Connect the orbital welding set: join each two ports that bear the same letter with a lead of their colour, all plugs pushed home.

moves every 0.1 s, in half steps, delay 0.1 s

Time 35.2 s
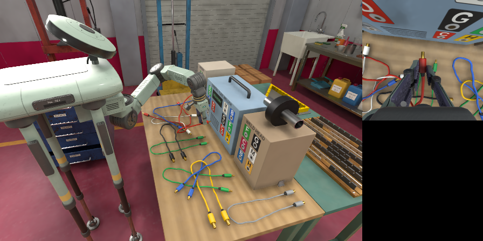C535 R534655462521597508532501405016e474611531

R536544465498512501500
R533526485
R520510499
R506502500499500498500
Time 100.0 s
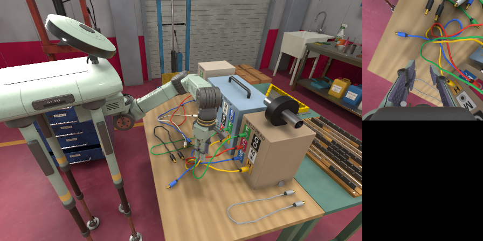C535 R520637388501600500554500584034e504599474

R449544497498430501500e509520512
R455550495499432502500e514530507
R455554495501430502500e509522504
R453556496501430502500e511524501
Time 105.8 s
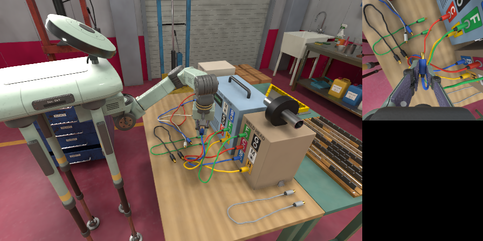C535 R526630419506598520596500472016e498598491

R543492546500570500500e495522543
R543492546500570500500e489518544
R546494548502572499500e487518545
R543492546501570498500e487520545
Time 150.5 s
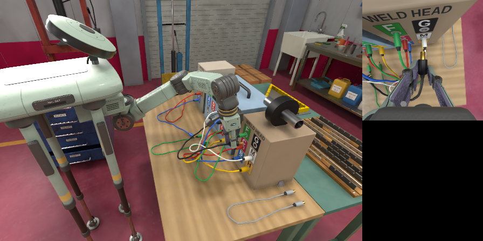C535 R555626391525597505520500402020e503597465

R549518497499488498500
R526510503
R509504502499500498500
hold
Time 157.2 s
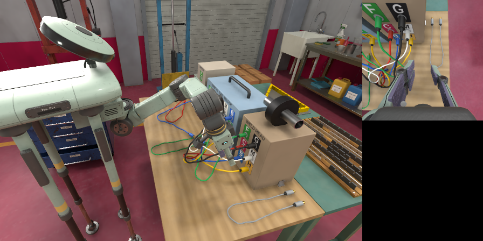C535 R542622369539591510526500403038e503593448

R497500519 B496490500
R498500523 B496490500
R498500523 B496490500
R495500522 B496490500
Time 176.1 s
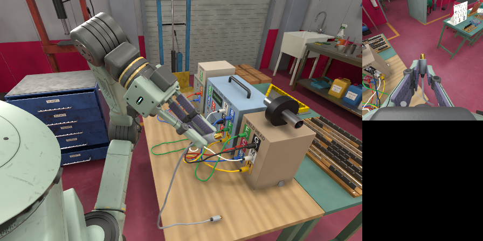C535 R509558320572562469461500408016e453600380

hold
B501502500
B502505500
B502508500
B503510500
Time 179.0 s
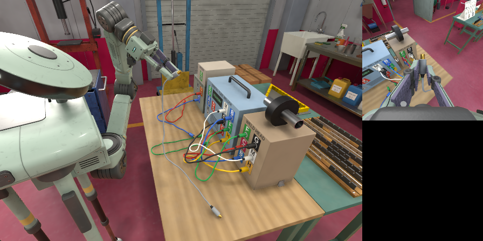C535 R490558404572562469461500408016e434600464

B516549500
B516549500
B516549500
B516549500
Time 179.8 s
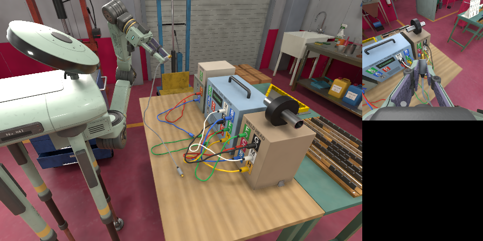C535 R481558445572562469461500408016e425600505

B516548500
B515546501
B514545501
B514544500
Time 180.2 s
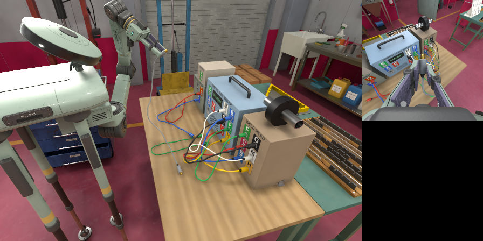C535 R476558466572562469461500408016e420600525

B514543500
B514542500
B513541500
B513540500
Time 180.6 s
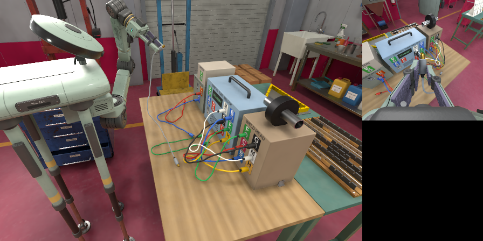C535 R472558484572562469461500408016e416600543

B512538500
B512538500
B512536500
B511534500
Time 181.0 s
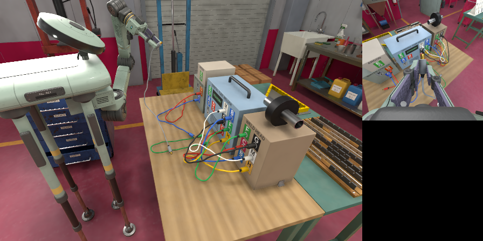C535 R469558500572562469461500408016e413600559

B511532500
B510531500
B509529500
B508526500
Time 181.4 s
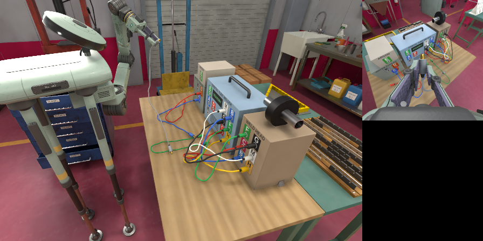C535 R466558513572562469461500408016e410600572

B508524500
B508522500
B507520500
B505518500
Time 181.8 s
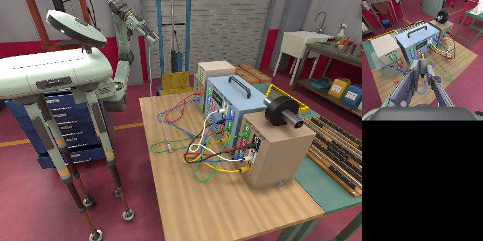C535 R464558523572562469461500408016e408600582

B504516500
B504514500
B504511500
B503508500
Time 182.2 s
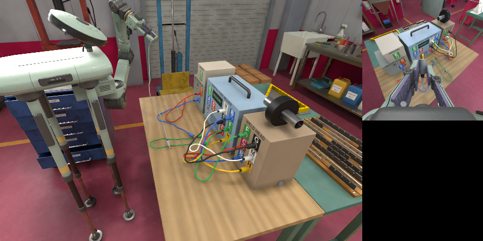C535 R462558529572562469461500408016e406600588

B502506500
B501504500
hold
hold
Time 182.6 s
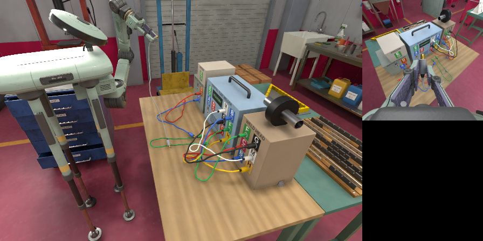C535 R462558531572562469461500408016e406600590

hold
hold
hold
hold
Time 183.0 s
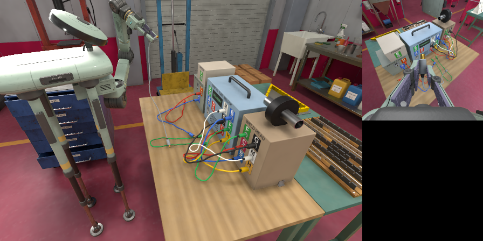C535 R462558530572562469461500408016e406600590

hold
hold
R504502522501494502500
R509506547501488502500
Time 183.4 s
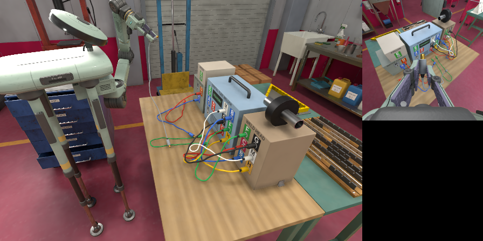C535 R462558532573562470462500407016e405600590

R517514572501482504500
R524524583503476505500e458514507
R537546575505472511500e445512504
R547570558504468515500e458514505
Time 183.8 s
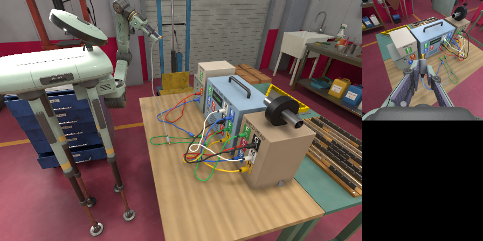C535 R467563547573566483477500403016e398603591

R557592535503470520500e483514507
R562600515503472520500
R560602507501474520500
R559602503502474522500
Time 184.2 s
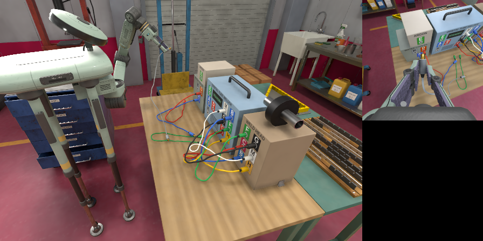C535 R479583552565576498497500400016e396606593

R557602503500478523500
R552600503499480521500
R549598504497482519500
R546596502497484519500
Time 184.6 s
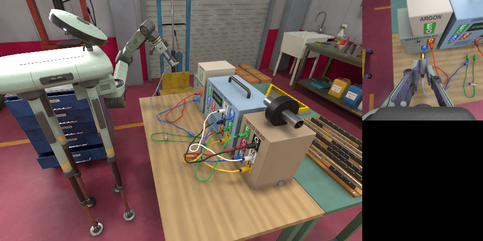C535 R490605553552585507513500401016e401607593

R544592501497486519500
R542592501497486519500
R540588502497488519500
R540588504496492518500
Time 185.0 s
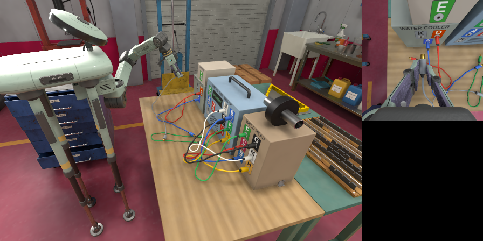C535 R499624554538592509522500403016e409608593

R541580506496494516500
R543574507495496514500
R546564510497498513500
R546556510499500511500
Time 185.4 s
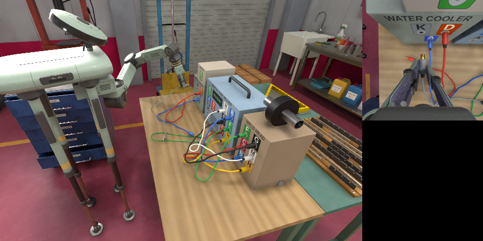C535 R509640555528596507525500403016e418612594

R542538510
R536522509
R520508507500500500500
R507502502
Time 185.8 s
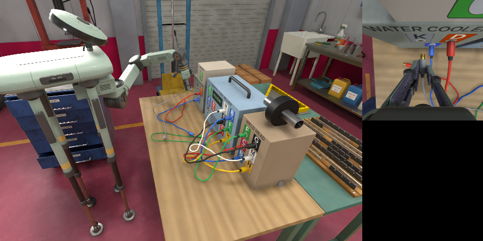C535 R516646557525597507525500403016e424614593

hold
hold
hold
R514500505
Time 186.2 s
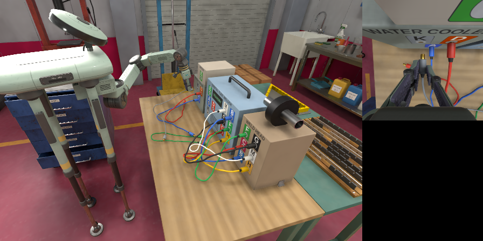C535 R516646557525597507525500403016e424614593

R526500512
R533500514
R532500512499498498500
R532500510
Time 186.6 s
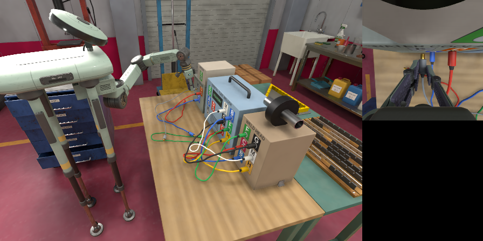C535 R522646559525597507526500403016e428614592

R531500508501500496500
R535502507502500491500
R535502507501500489500
R529502507502500491500
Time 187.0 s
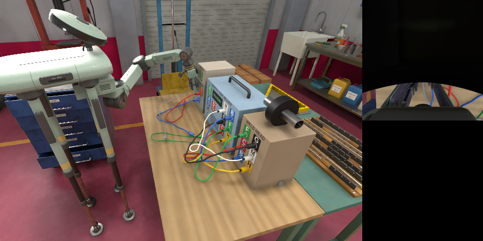C535 R525646561525597507526500403016e431614591

R526502505
R516500504500500494500
R504500501499500498500
R502500499
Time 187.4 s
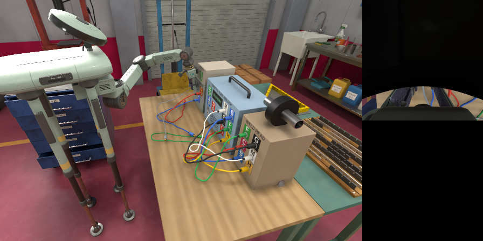C535 R525646561524597507526500403016e431614591

hold
hold
R504500499499500498511
hold
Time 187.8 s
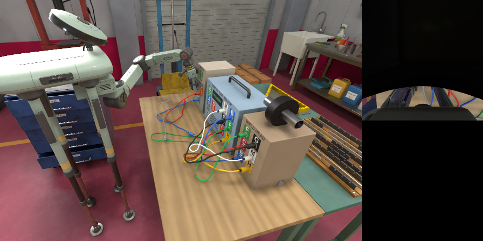C535 R525646561525597507526500403018e431614591

R502500499
hold
R501496502
R496480499
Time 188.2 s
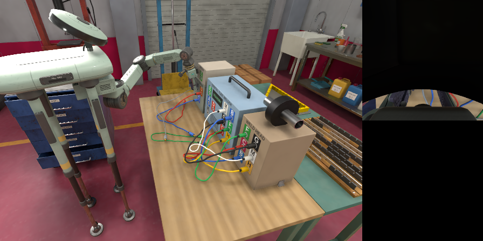C535 R525645560525597506526500403027e431614591

R490460494
R490450470
R497454443500500500503
R504472420
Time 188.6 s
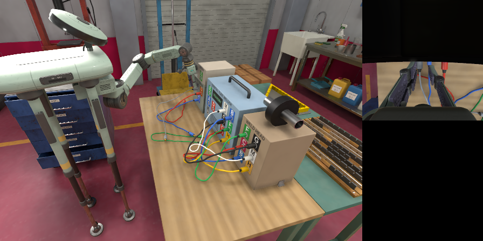C535 R524637555525597506526500403028e433609588

R509492419
R510516444
R510528475
R505522495
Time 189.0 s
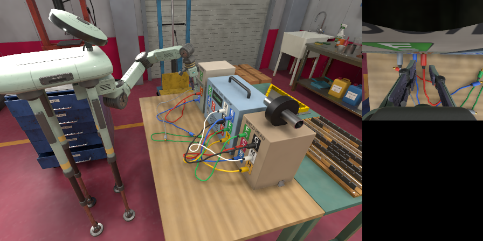C535 R526638543525597507526500403030e438607585

R502508499
hold
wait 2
R502512501
R507524502
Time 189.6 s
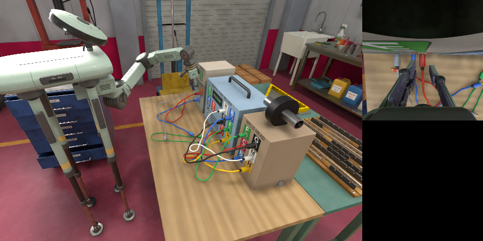C535 R526639543525597506526500403030e438608585

R509532502
R507530502
R505530503
R505526503
